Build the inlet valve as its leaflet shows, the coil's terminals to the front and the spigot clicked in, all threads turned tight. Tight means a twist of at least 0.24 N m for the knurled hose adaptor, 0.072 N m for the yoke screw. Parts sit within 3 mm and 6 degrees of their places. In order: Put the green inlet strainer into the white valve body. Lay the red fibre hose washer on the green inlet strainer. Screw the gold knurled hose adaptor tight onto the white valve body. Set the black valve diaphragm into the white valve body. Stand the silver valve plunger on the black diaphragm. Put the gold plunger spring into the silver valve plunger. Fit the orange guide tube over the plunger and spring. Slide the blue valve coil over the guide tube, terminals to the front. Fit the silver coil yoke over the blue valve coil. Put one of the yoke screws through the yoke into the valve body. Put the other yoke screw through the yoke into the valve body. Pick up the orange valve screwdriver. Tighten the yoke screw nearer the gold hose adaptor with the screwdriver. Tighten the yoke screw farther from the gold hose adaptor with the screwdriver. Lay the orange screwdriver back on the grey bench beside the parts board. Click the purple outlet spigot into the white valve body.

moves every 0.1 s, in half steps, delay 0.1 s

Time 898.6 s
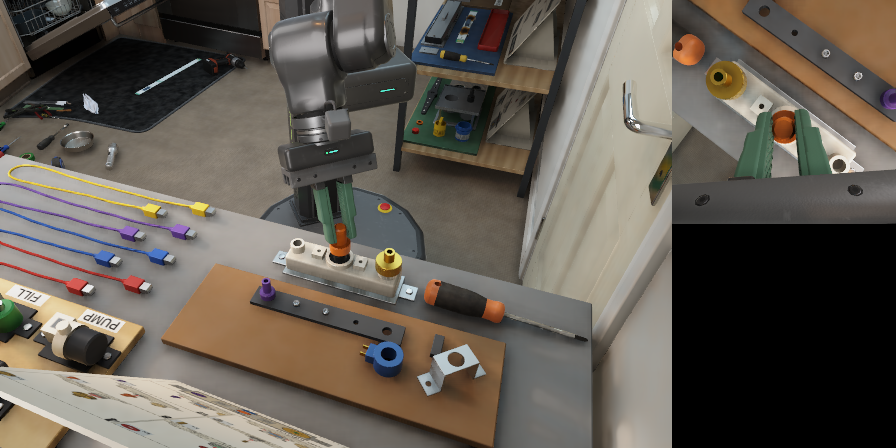C542 R501613365516590459407500464016e505486444

R501508503
R499514502
R499510502
hold
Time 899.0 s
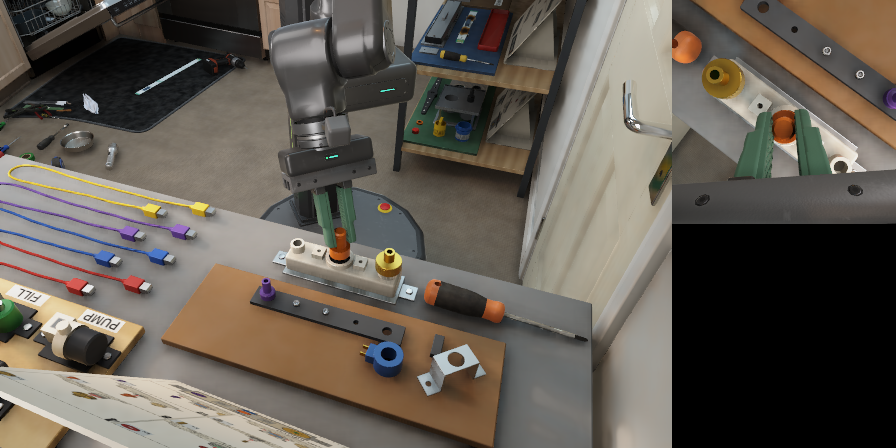C542 R500616365516590459407500464016e505487443

hold
hold
R502500501
R502502501
R501506503
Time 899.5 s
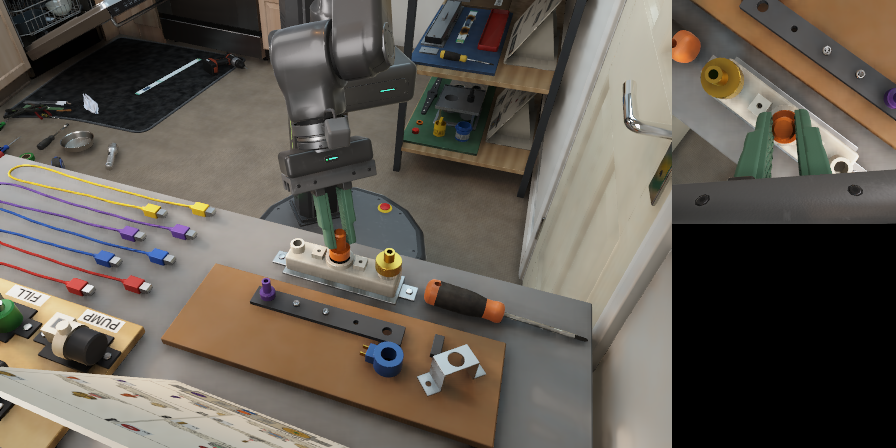C542 R501616365516590459407500464016e505488442

R501510503
R501508503
hold
hold
